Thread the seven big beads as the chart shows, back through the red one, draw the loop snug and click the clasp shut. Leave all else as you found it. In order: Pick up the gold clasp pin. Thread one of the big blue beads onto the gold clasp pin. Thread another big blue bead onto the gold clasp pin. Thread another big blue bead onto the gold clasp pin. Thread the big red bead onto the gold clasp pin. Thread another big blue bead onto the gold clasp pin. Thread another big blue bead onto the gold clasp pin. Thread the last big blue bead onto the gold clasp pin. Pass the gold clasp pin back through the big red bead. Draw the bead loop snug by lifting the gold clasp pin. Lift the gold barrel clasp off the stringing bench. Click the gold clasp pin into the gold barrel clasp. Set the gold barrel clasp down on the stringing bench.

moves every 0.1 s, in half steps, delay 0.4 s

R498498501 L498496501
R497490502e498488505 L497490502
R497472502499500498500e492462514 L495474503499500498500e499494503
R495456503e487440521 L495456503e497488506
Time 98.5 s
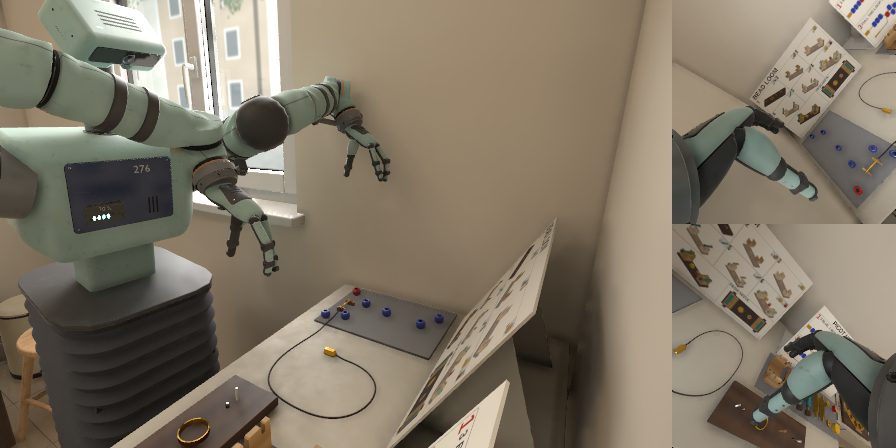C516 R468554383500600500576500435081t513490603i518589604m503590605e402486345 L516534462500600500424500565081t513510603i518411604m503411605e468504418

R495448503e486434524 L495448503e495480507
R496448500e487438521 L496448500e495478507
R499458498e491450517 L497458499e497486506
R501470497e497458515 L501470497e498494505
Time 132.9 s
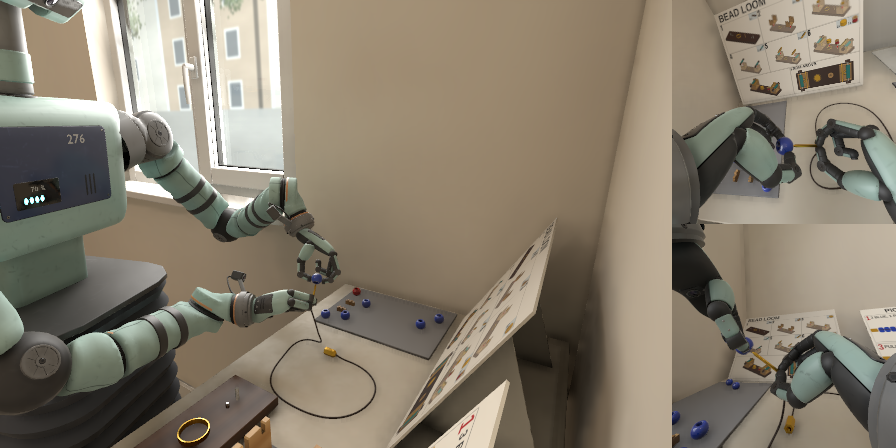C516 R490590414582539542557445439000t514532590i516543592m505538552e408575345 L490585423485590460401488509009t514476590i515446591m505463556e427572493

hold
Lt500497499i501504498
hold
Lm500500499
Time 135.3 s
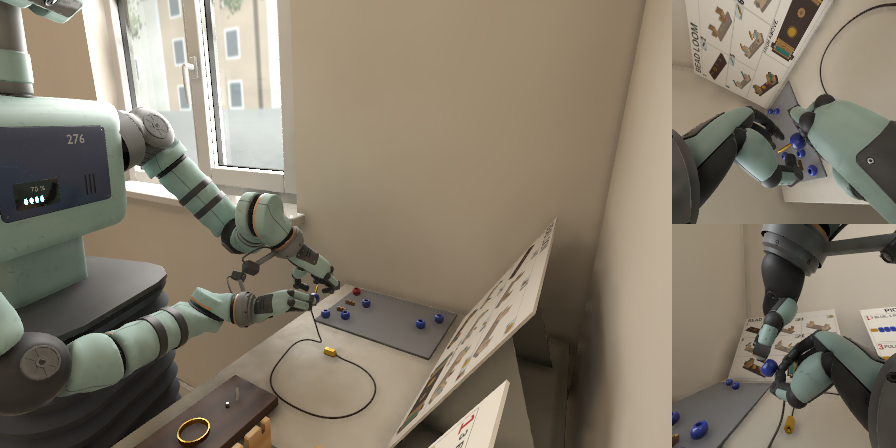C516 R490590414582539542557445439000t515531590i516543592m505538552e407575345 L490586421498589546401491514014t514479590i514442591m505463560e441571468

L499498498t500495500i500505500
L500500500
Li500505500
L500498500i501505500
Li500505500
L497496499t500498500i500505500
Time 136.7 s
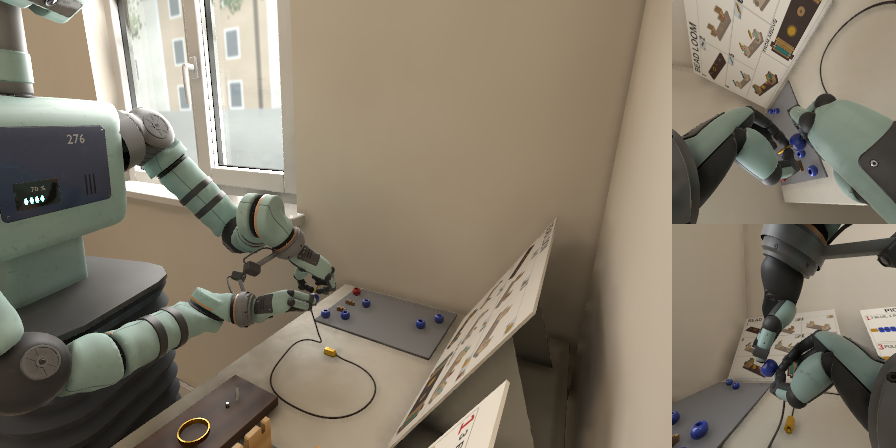C516 R490590414582539542557445439000t515531590i516543592m505538552e407575345 L491586421498589546401490514000t515470591i516456592m505464562e442570468

Lt501491494i502510492m500500497
hold
Rt501506497i501494496 Li500510493m500500497
Rt501505498i501495497 Lt502491495
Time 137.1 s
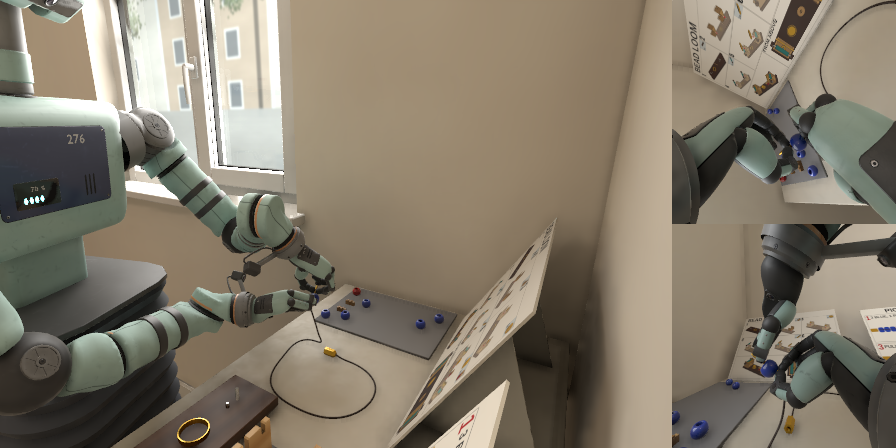C516 R490590414582539542557445439000t515531590i516543592m505538552e407575345 L491586421498589546401490514000t515469591i516457592m505464562e442570468

Lm500500497
Rt501504499i501496498 Li502509494
Rt500501499i500499499
Rt500499500i499500500 Lm500500498
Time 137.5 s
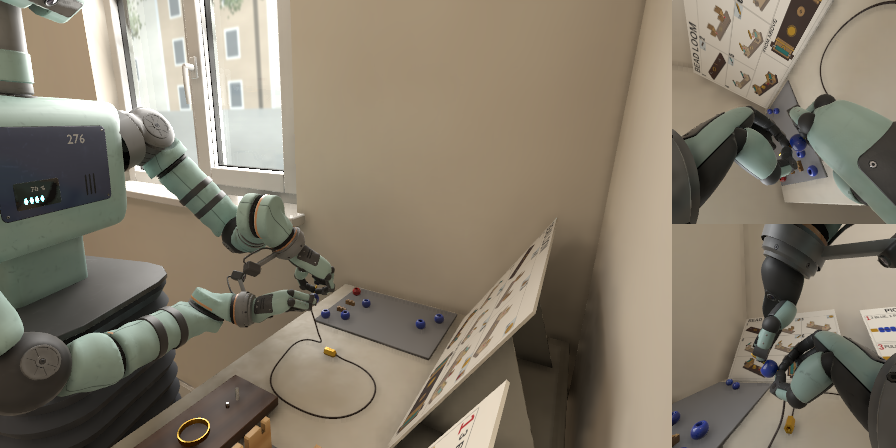C516 R490590414582539542557445439000t515531590i516543592m505538552e407575345 L491586421498589546401490514000t514469590i516457591m505463558e442570468

Rt500498500i500501500
Rt500497500i500503500
Rt500497500i500503500 Lm500499498
Rt499493501i498510500m500499504
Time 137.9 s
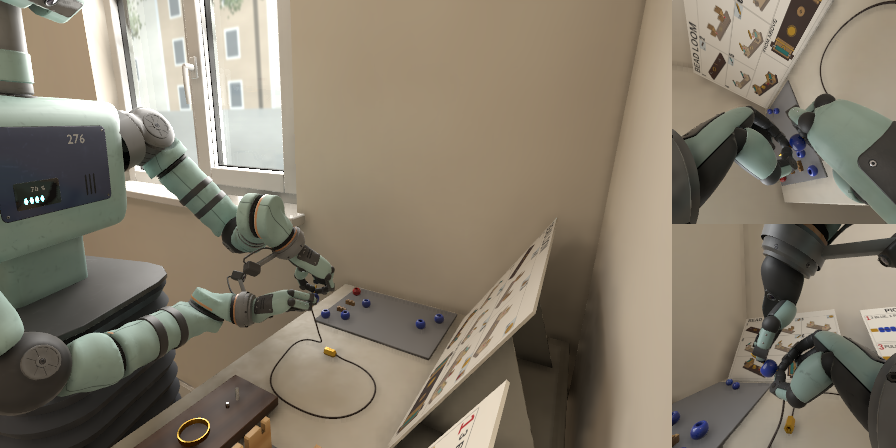C516 R490590414582539542557445439000t515531590i516543592m505538552e407575345 L491586421498589546401490514000t514469590i516458591m505463556e442570468

Rt499489501i498514500m500498506
Rt499489500i498514500m500499507
Rt499493499m500500505
Rm500501504
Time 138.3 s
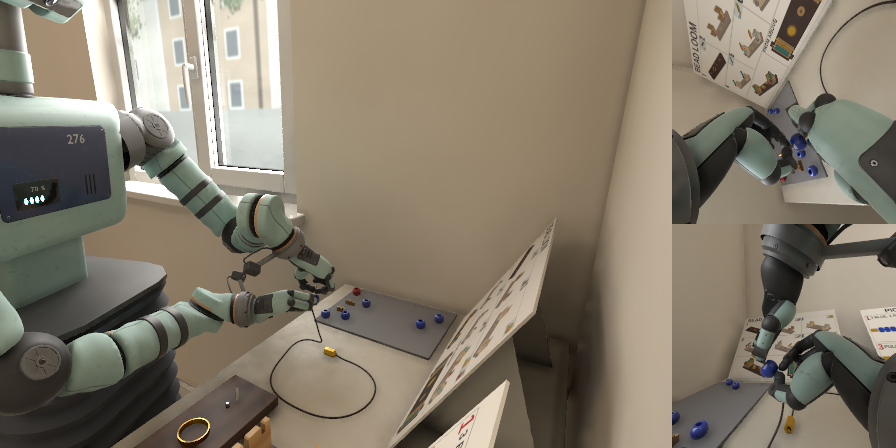C516 R490590414582539542557445439001t515528591i516546592m505537552e407575345 L491586421498589546401490514000t514469590i516458591m505463554e442570468

hold
hold
Rm500500501
hold
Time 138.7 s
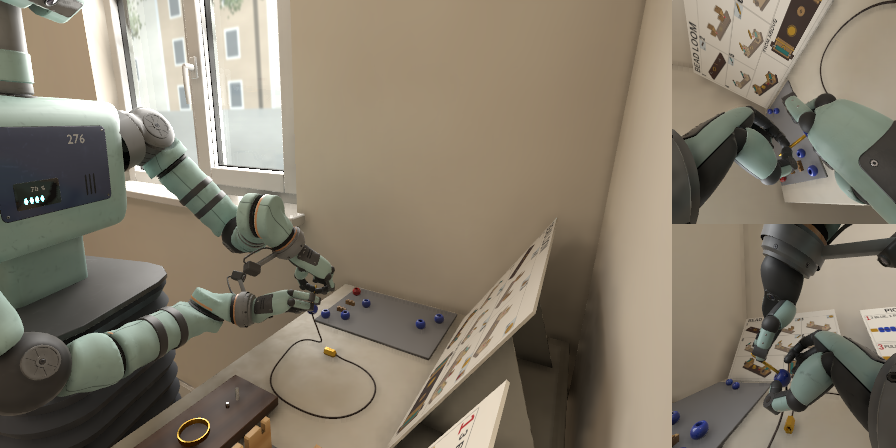C516 R490590414582539542557445439020t514517590i514562592m505536561e407575345 L491586421498589546401490514000t514469590i516458591m505462553e442570468

hold
hold
hold
hold
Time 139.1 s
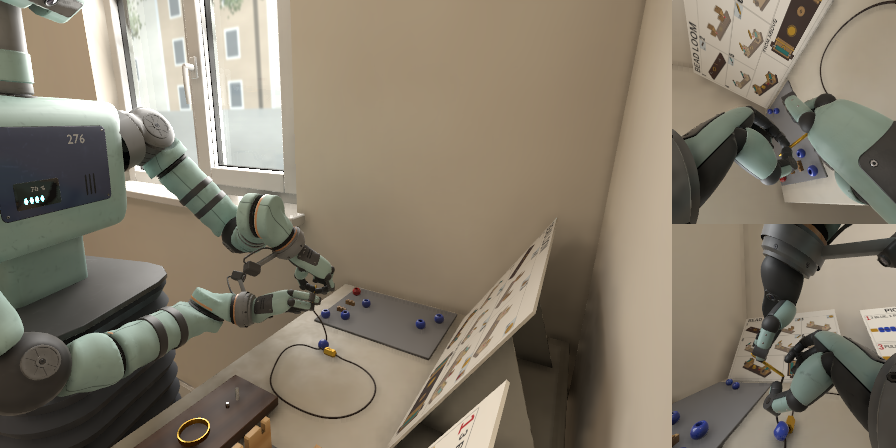C516 R490590414582539542557445439020t513517590i514562592m505537562e407575345 L491586421498589546401490514000t514469590i516458591m505462553e442570468

R500498500496496505500t500502500i500497499
R502500503493492508500t501505500i501494499
hold
R498496501498498501500i501495500
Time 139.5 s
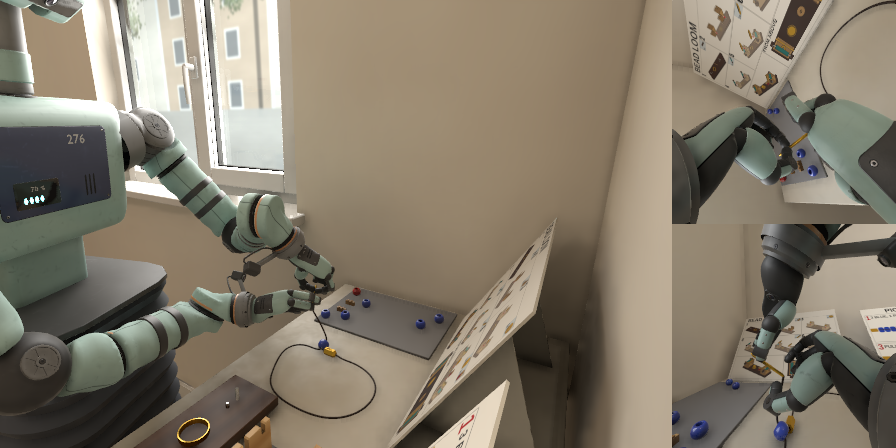C516 R490590414582539542557445439020t513517590i514562592m505536562e407575345 L491586421498589546401490514000t514469590i516458591m505462553e442570468

R497496499t500502500i500496500
Rt500502500i500496500 Lt503490494
Rt500502500i500496500
Rt500503500i500496500
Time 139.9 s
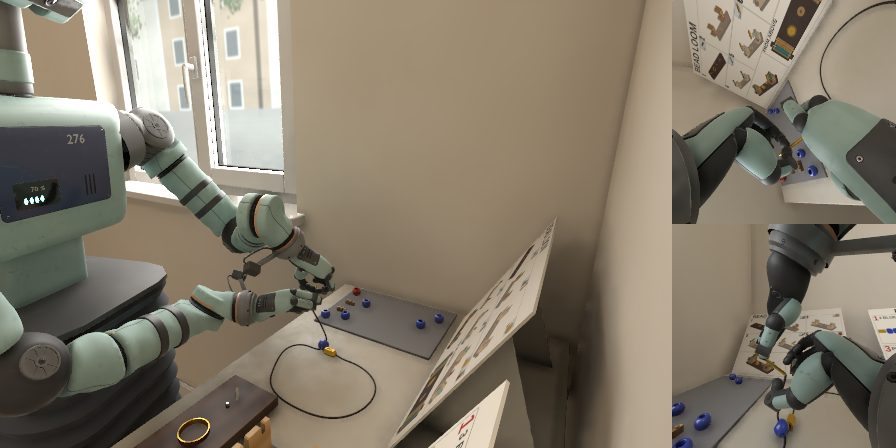C516 R490591415579543544561446443014t514521590i515557591m505536562e409574344 L491586421498589546401490514000t514469590i516458591m505462553e442570468

Rt500504500i500496500
Rt500504500i500495500
Ri500495500
Rt500503500i500495500
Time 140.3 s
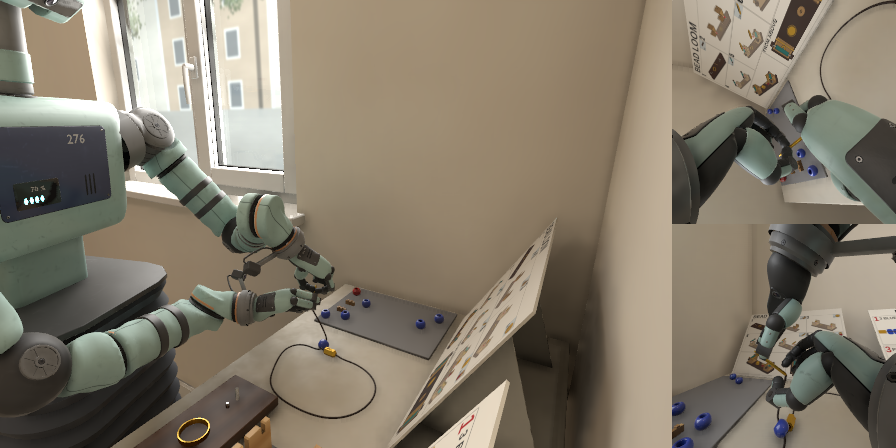C516 R490591415579543544561446443008t514524590i515551591m505536562e409574344 L491586421498589546401490514000t514469590i516458591m505462553e442570468

Rt500503500i500495500
Rt500504500i500498500
Rt500504500i500501500
Rt500505500
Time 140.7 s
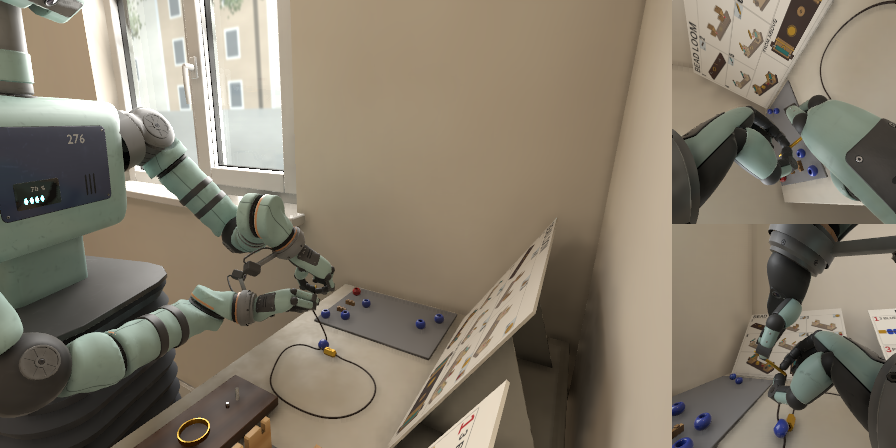C516 R490591415579543544561446443001t514528591i516546592m505536562e409574344 L491586421498589546401490514000t514469590i516458591m505462553e442570468

Rt500505500
Rt500500499i500498499
Rt501503498i501494497m500500499
Rt501506495i502490494m500500497
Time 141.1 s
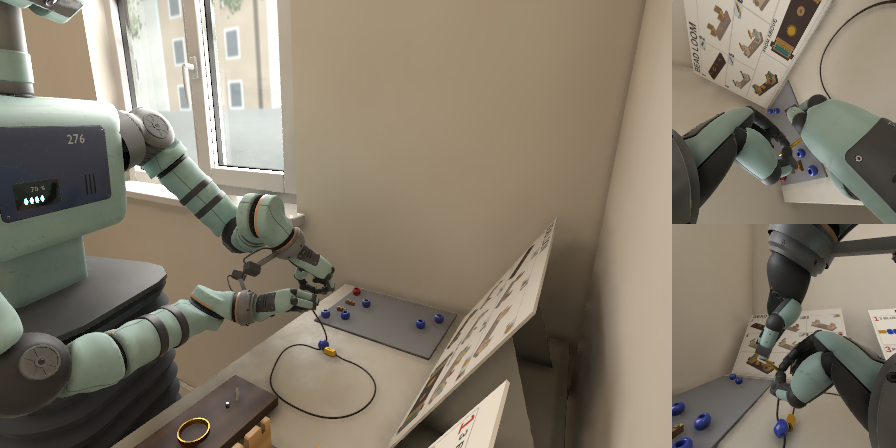C516 R490591415579543544561446443000t514532591i516546592m505537562e409574344 L491586421498589546401490514000t514469590i516458591m505462553e442570468

Rt502508495
Rm500500497
Rt501509495i501490494m500500497 Lt502492496i501506496
Rt501510495 Lt501497499i501502499
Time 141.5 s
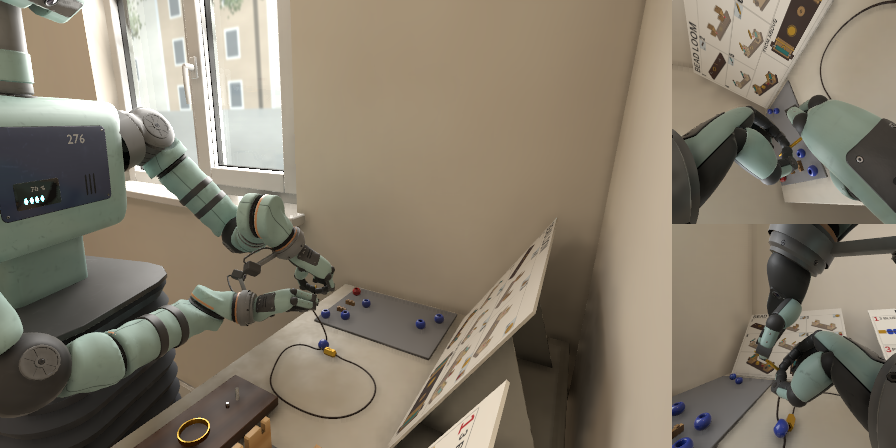C516 R490591415579543544561446443000t514533590i516545592m505536562e409574344 L491586421498589546401490514000t515469590i516458591m505462553e442570468

Ri501490494m500500497 Lt500501500i500499500
Li499499500
Lt500502500i499498500
Rm500500498 Lt500503500i499497500
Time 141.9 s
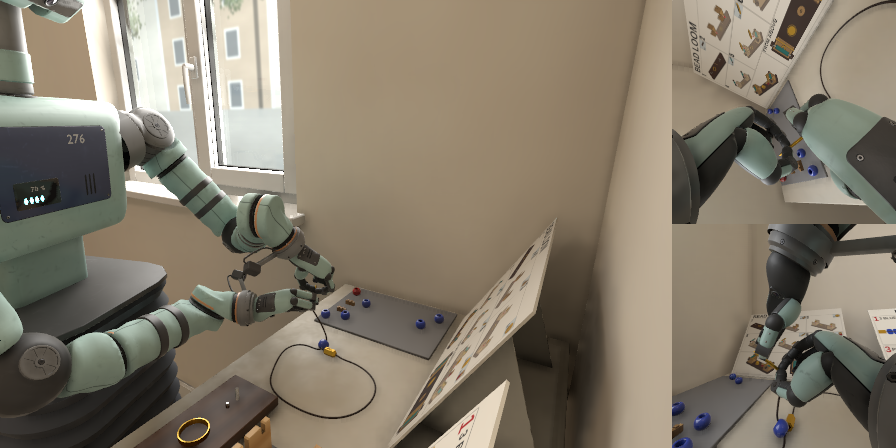C516 R490591415579543544561446443000t515533590i517544592m505537557e409574344 L491586421498589546401491514000t515469590i517457592m505462553e442570468

Lt500506500i499493500m500500501
Lt499511501i498487500m500501505
Rt502510494m500501499 Lt499510500i498487500m500500505
Lt499506500m500500505
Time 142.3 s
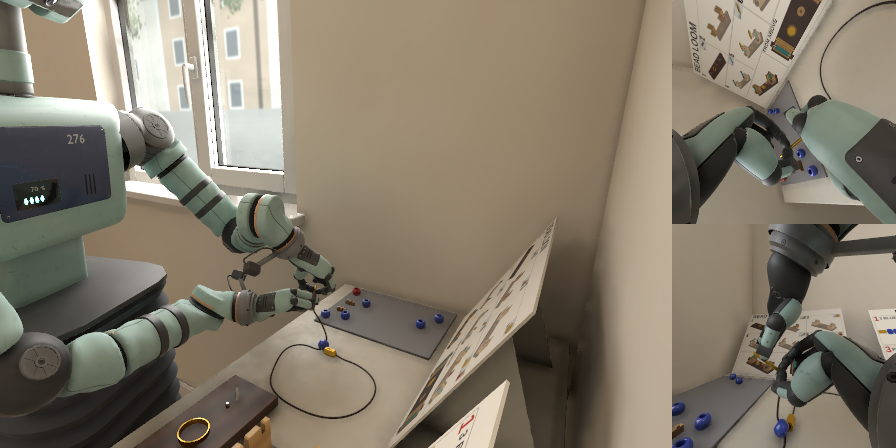C516 R490591415579543544561446443000t514534590i516544592m505537555e409574344 L491586421498589546401490514000t515471590i516455592m505462553e442570468

Lt500501500m500500505
hold
hold
L498494497
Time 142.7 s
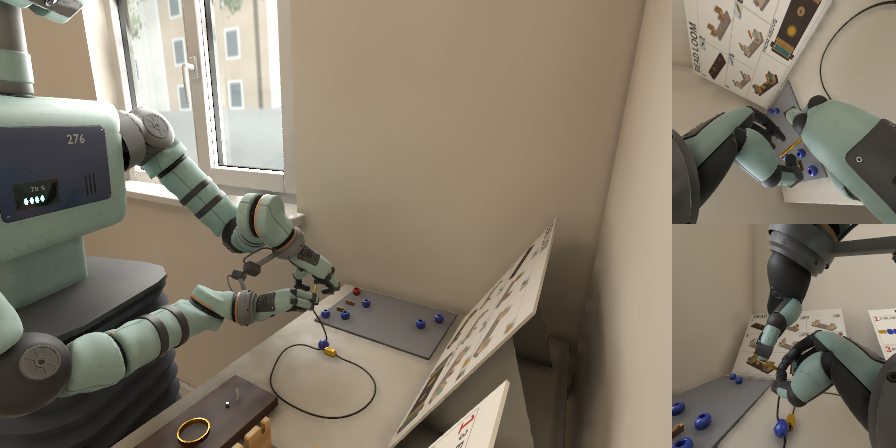C516 R490591415579543544561446443000t514534590i516544592m505537553e409574344 L491586421498589546401490514015t514481591i514443592m505463558e442570468

L501490497
L517482493499502498500
L536480491501506497500
L564500503501510497500
